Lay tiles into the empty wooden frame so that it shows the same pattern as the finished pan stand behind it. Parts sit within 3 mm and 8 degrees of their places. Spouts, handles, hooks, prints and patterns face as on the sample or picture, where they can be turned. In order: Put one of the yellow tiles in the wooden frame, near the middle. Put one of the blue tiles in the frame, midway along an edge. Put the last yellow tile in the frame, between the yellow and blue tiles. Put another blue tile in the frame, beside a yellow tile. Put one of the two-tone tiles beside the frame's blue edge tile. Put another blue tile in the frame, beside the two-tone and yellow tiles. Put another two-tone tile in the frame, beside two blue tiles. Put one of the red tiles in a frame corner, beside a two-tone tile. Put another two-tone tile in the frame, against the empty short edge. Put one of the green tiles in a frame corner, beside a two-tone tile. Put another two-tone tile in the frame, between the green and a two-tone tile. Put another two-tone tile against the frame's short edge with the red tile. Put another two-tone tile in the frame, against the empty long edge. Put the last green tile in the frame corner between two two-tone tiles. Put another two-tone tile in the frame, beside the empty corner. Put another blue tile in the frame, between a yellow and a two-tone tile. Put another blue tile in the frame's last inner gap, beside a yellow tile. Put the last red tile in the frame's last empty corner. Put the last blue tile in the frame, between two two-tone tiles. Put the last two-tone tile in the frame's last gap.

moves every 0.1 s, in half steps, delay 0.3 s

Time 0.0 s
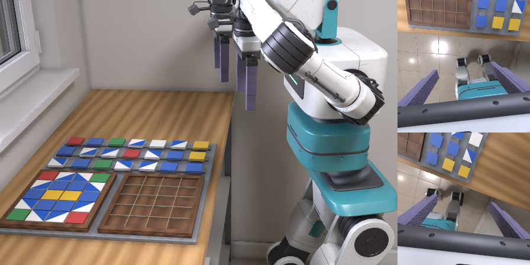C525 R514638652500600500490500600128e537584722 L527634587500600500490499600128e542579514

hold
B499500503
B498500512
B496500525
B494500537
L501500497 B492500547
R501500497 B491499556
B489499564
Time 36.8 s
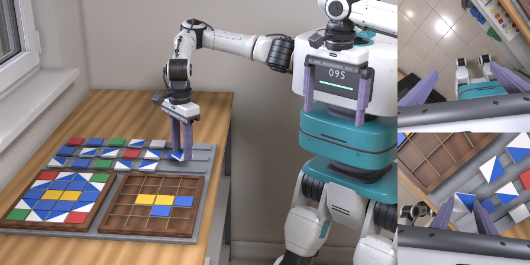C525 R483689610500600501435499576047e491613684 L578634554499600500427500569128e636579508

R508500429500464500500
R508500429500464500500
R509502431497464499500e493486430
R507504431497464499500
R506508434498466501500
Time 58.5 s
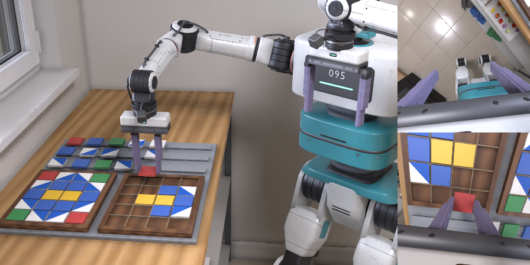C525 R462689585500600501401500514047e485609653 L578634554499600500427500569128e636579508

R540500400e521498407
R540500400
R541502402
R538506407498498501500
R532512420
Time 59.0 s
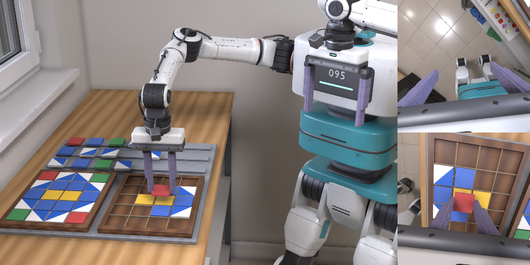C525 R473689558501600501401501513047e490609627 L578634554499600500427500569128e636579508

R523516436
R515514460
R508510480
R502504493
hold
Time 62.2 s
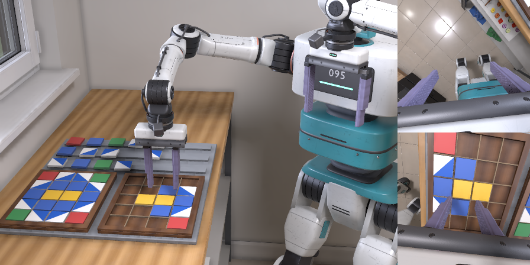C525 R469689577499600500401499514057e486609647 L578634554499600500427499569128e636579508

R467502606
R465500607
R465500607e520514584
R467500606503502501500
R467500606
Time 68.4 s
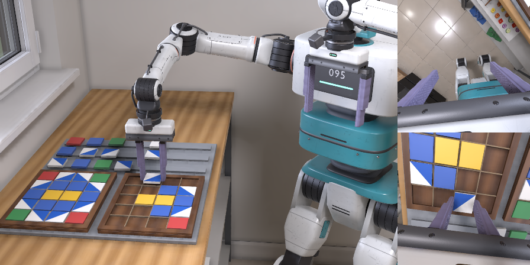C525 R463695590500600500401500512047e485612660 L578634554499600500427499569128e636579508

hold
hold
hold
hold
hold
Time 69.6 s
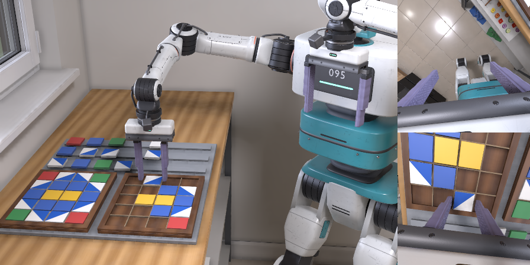C525 R463693590500600500401500512057e485611662 L578634553499600500427499569128e636579508

R456496584
R455498587502498499500
R455500587
R453500588
R453500586501500502500
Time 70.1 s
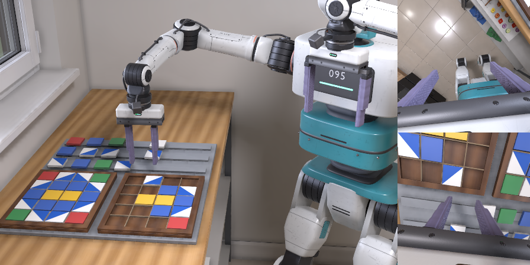C525 R453689609500600499401500512057e488613677 L578634554499600500427499569128e636580508

R455500585e517508541
R455500585
R455500585
R456504584502498499500
R460508581
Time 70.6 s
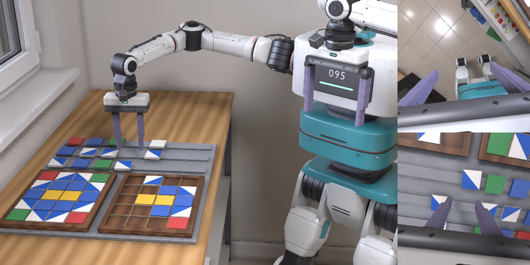C525 R440688633500600500401500511057e493616688 L578634554499600500427499569128e636579508

R464512569
R471516555501500502500
R482514532
R491508516
R496504506
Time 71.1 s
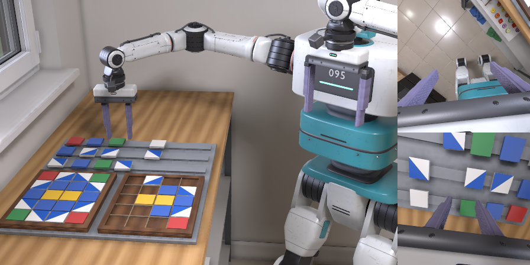C525 R430691654501600500401501510057e494619692 L578634554499600500427499569128e636579508

hold
hold
hold
R500508500
R500516500500498500500
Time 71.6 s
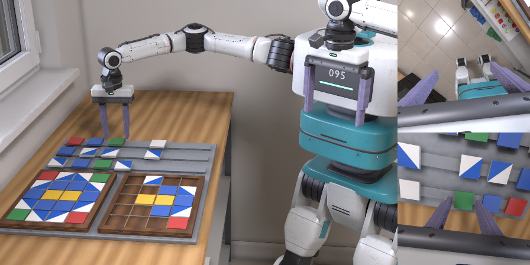C525 R428692658500600500400500510057e494619692 L578634554499600500427499569128e636579508

R500520500
R500518500
R500512500
R500506500
hold
R500502500
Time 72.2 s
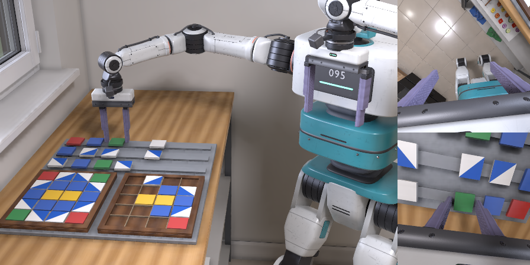C525 R428696658500600500400500509057e494620692 L578634554499600500427500569128e636579508

R500500500500500500485
R500500500
hold
hold
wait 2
R500498500
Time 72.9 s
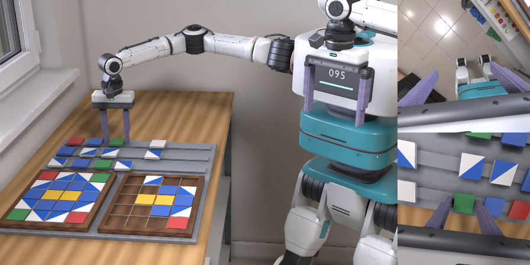C525 R428697658500600500400500509051e494620692 L578634554499600500427500569128e636579508

R500492500
R502482495
R515468482
R530460466
R546468447500502500500
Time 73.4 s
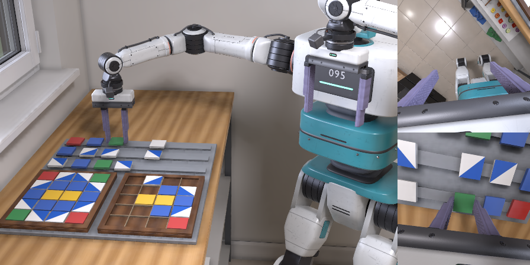C525 R428695657500600500400500509047e494620692 L578634554499600500427500569128e636579508

R560482431e503492503
R567494422e499490498
R570498419e494492489
R571502421e493492486
R569500421499502498500
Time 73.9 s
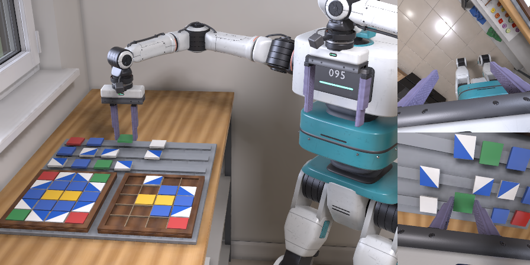C525 R441688642499600500401499510047e496618694 L578634554500600500427500569128e636579508

R568500419
R570500419
R570500419
R569500421e483478453
R568500419e483476447
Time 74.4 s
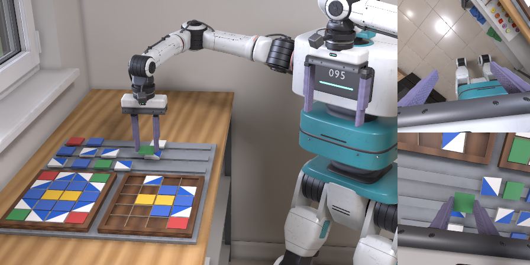C525 R460689620499600501401499511047e492616687 L578634554500600500427500569128e636579508

R568500419e484476438
R569504421499502498500
R564504425
R556510437
R543516450
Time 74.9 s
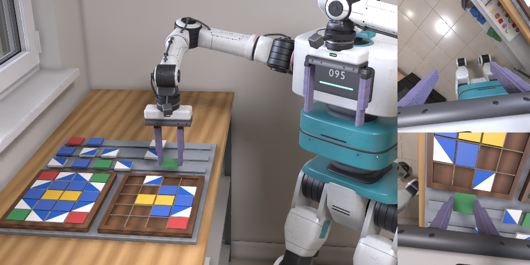C525 R479689598500600501401500512047e487610671 L578635554500600500427500569128e636580508

R527516469
R512510485
R504504494
hold
hold
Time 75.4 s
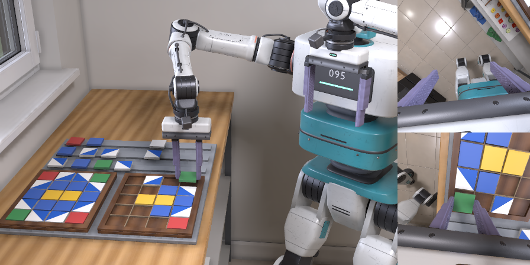C525 R489692586500600501401500512047e486609659 L578634554499600500427500569128e636580508

hold
R500504500
R500508500
R500510500
R500510500
R500508500
R500504500498502501510e501494502
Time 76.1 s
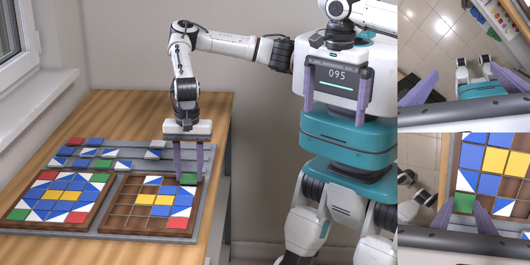C525 R489694586500600500401500512047e485610659 L578634554499600500427499569128e636580508

R500502500
R500500500500500500500
hold
hold
hold
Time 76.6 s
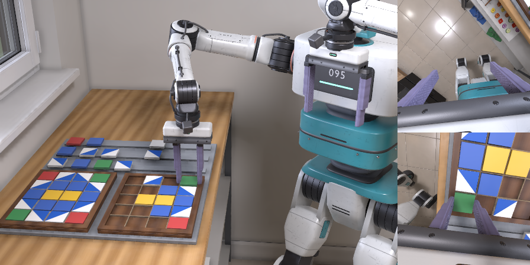C525 R489695586500600500401500513047e485609659 L578634554499600500427500569128e636579508

hold
hold
R499492503
R494482507
R478474516
R460470530
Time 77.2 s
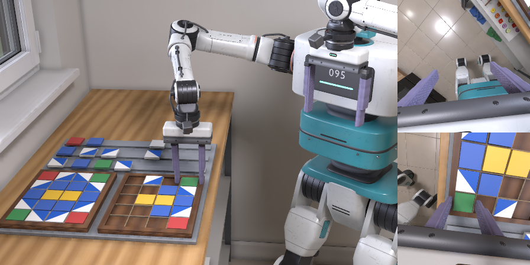C525 R489695586500600500401500512057e486609659 L578634554499600500427499569128e636579508

R442478545
R429490556
R421498563e509508548
R419500564501498502500
R419500564
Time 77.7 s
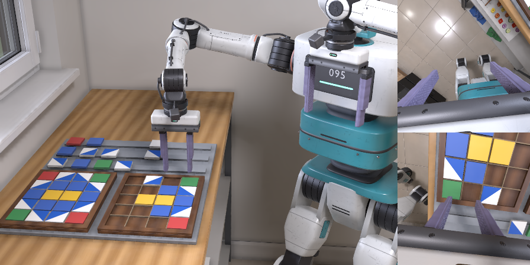C525 R477689596500600500401500512057e487610670 L578634554499600500427499569128e636579508

R419500564
R419500564
R419500564
R419500564e504500511
R419500564
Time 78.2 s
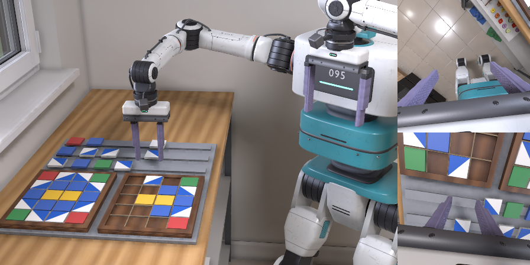C525 R455689613500600500401500511057e489614680 L578634554499600500427499569128e636579508

R420502561501498502500
R424506560
R435512549
R450516538
R468514523
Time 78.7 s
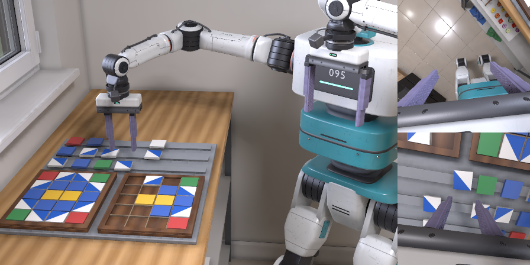C525 R433689631500600499401500510057e489615680 L578634554499600500427499569128e636579508

R483510511
R493504505
hold
R500500500
hold
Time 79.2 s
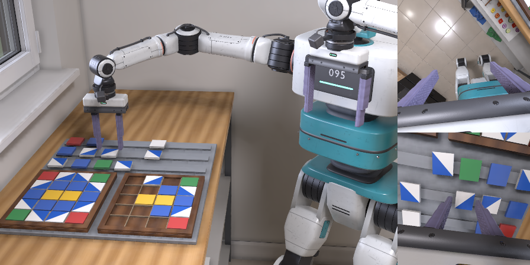C525 R425692637500600500401500510057e488616677 L578634554499600500427499569128e636579508

R500502500
R500508500
R500514500
R498516501
R498516501
R499512498
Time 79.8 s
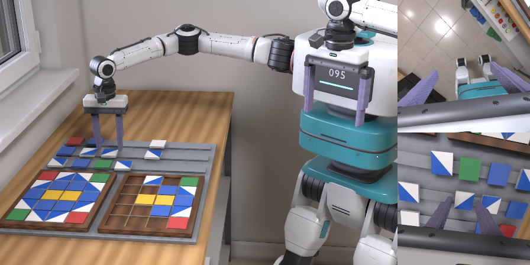C525 R425694637500600500401500510057e488617677 L578634554499600500427499569128e636579508

R500508500
hold
hold
R500500500500500500485
hold
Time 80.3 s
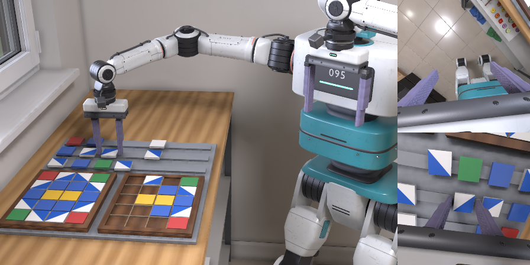C525 R425697637500600500401500510057e488618677 L578634554499600500427500569128e636579508

hold
hold
R500500500500498500500
R502494499500494500500
R504488499500486500500
R508476493500476500500
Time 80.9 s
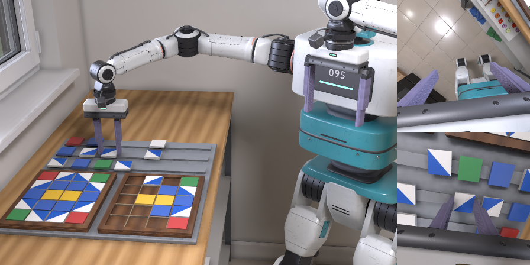C525 R425697637500600500401500510047e488618677 L578634554499600500427500569128e636579508

R514468486500470500500e501482502
R526470473500466500500e501484504
R539476462500466500500
R544486458499466498500
R545494456501464497500
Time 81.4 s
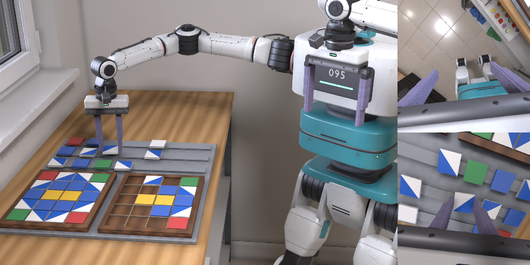C525 R427691635499600500400499491047e489615679 L578634554499600500427500569128e636579508

R547498455500464500500
R549500454500466500500
R547500455499466498500
R547500455499466498500e498488490
R547500455499466498500
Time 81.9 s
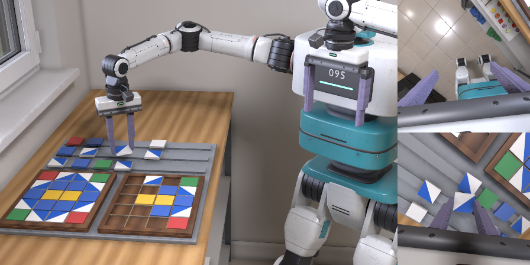C525 R440689623499600500409499458047e489615679 L578634553500600500427500569128e636579508

R547498455500464500500
R547500455500464500500
R547500455499466498500
R547500455499466498500
R547500455500464500500
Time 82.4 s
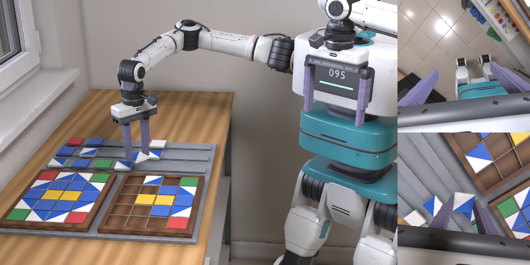C525 R453689611500600500428500431047e488613675 L578634554499600500427500569128e636579508

R547500455498464501500
R547502455499466498500e496490472
R545506456499466498500e496486465
R544508458500466500500e496492465
R538510465500466500500
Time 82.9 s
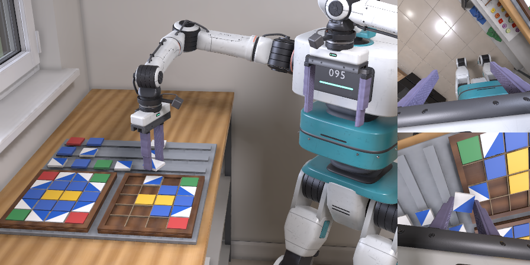C525 R465689598500600500455500411047e486611668 L578634554499600500427500569128e636579508

R528512473500470500500
R517510483497478499500
R509506490497486499500
hold
hold
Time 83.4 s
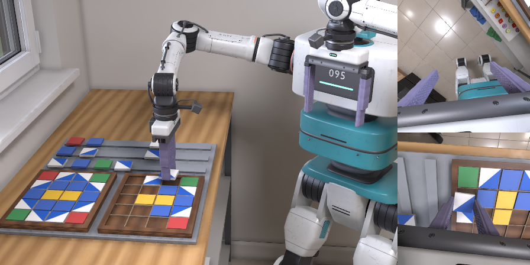C525 R476692588500600500485500401047e485611661 L578634553499600500427500569128e636579508

hold
R498506501
R498510501
R500512500
R500510500501500502500
R500506500
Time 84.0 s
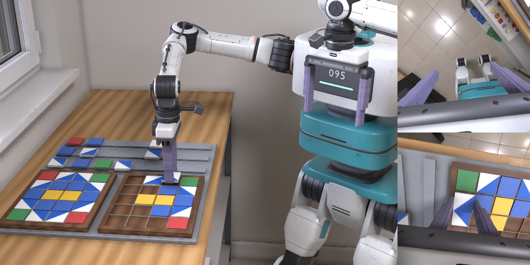C525 R476693588500600500488500401047e485611661 L578634554499600500427500569128e636579508

R500504500500500500510
hold
hold
hold
hold
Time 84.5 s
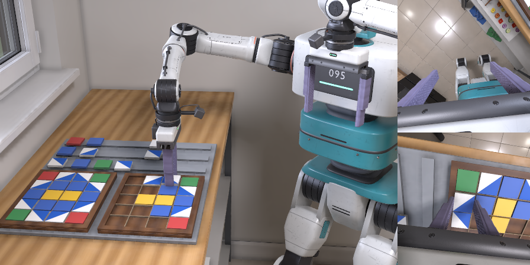C525 R476695588500600500487500401047e485612661 L578634554499600500427499569128e636579508

hold
R501492502
R502482510
R505474530
R510472556
R513480581
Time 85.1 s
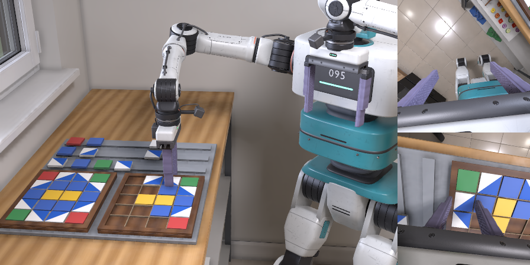C525 R476692589500600500487500401057e485611662 L578634553499600500427499569128e636579508

R514492597e525514597
R518498606
R519500608
R519500610
R517500611
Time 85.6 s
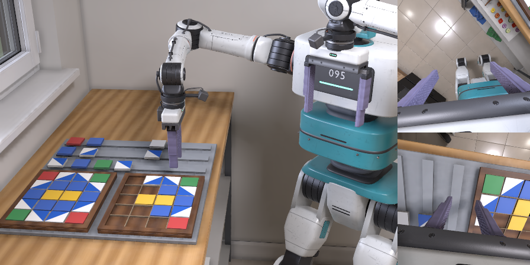C525 R480689611500600499487499401057e491615685 L578634554499600500427499569128e636580508

R517500609
R517502609
R517502609
R515502605e587554556
R514504591e577536542
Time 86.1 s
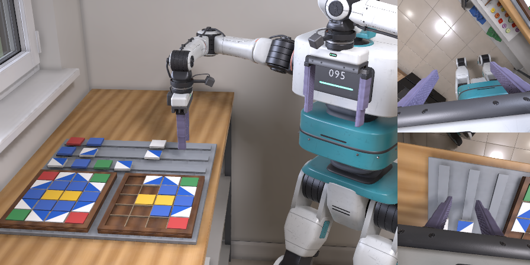C525 R485689640500600499487499401057e510630711 L578634554499600500427499569128e636580508

R511506571e564508534
R507506547e540492522
R503504526e521488511
R500502511
hold
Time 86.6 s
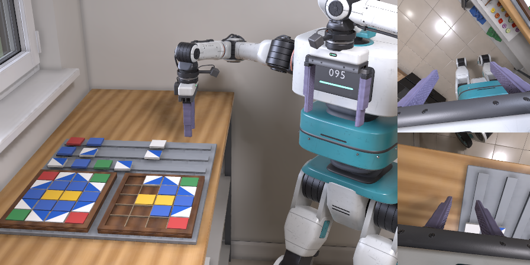C525 R489690662500600499487499401057e530637723 L578634554499600500427499569128e636579508

hold
hold
B502500500
B504500500
hold
B502500500
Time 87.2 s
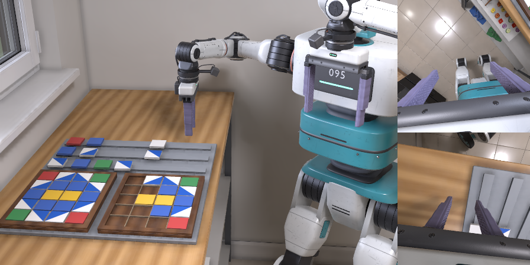C525 R488690663500600500487500401057e531636723 L578634553499600500427500569128e636579508

hold
B502500500
B504500500
B505500500
B505500500
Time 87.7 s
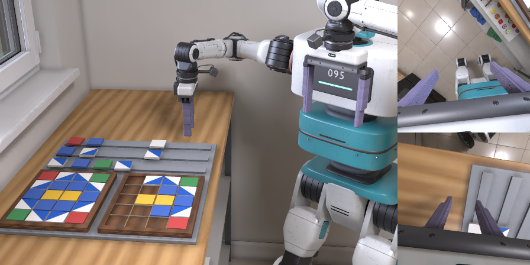C525 R487690662500600500487500401057e530636722 L577634553499600500427500569128e635579507

B506500500
B507500500
B508500500
B509500500
B509500500
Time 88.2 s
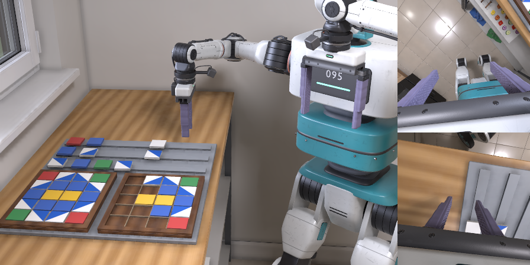C525 R485690660500600500487500401057e528636720 L574634550499600500427500569128e633579505

B509500500
B510500500
B510500500
B510500500
B511500500
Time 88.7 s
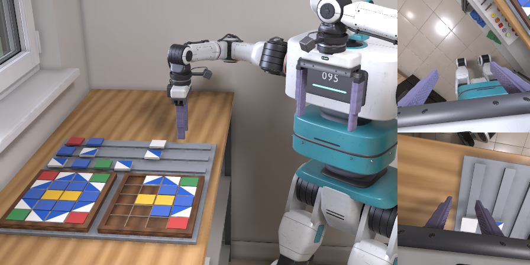C525 R482690656500600500487500401057e524636716 L571634547499600500427500569128e630579501

B511500500
B511500500
B510500500
B510500500
B510500500
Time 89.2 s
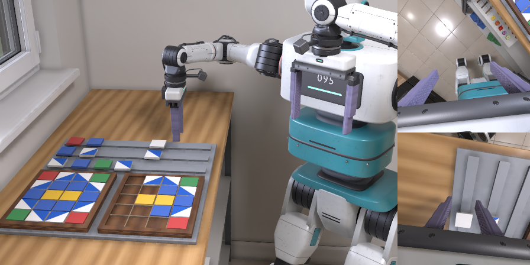C525 R478690652500600500487500401057e520636712 L567634542499600500427500569128e626579497

B509500500
B508500500
B508500500
B508500500
B507500500
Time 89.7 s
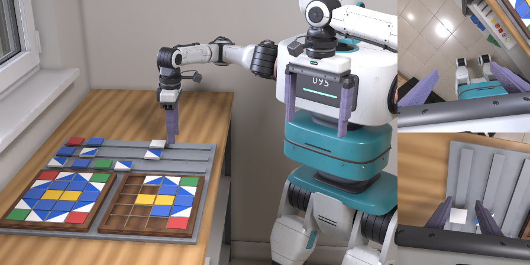C525 R474690648500600500487500401057e517636708 L563634538499600500427500569128e622579493

B505500500
B504500500
B504500500
hold
B502500500
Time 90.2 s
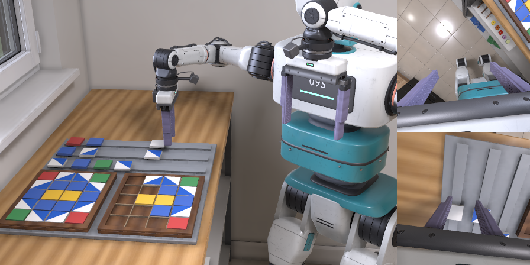C525 R472690645500600500487500401057e515636706 L561634536499600500427500569128e620579491

hold
hold
hold
hold
B501500500
B502500500
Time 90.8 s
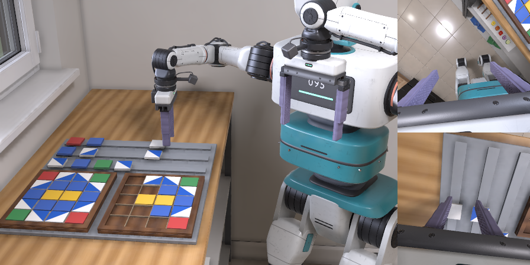C525 R471690645500600500487500401057e514636705 L561634535499600500427500569128e619579490

B503500500
B503500500
B503500500
B503500500
B503500500
B504500500
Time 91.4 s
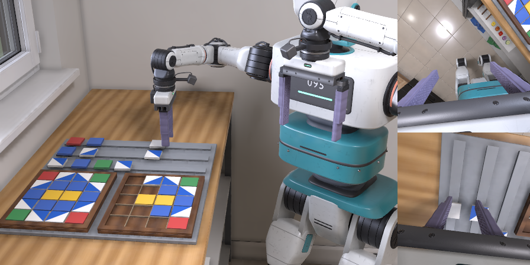C525 R470690644500600500487500401057e513636704 L560634534499600500427500569128e618579489

B504500500
B504500500
B505500500
B505500500
B505500500
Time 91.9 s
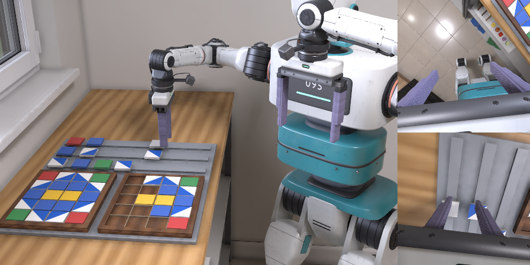C525 R469690642500600500487500401057e512636703 L558634533499600500427500569128e617579487

B505500500
B505500500
B505500500
B505500500
B506500500
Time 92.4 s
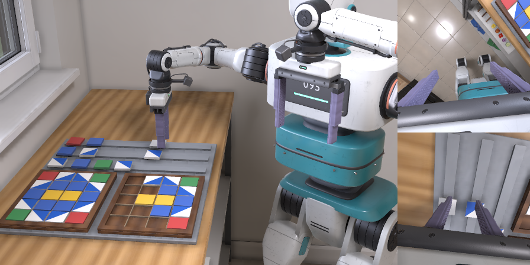C525 R467690640500600500487500401057e510636701 L556634531499600500427499569128e615579485

B506500500
B505500500
B505500500
B505500500
B505500500
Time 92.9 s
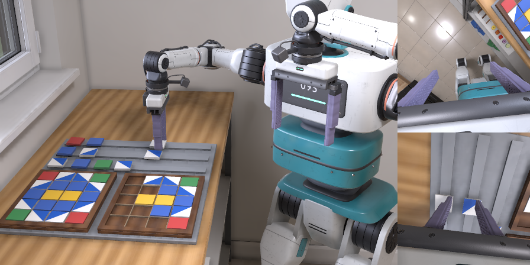C525 R465690638500600500487500401057e508636699 L554634529499600500427500569128e613579483

B505500500
B505500500
B505500500
B505500500
B504500500
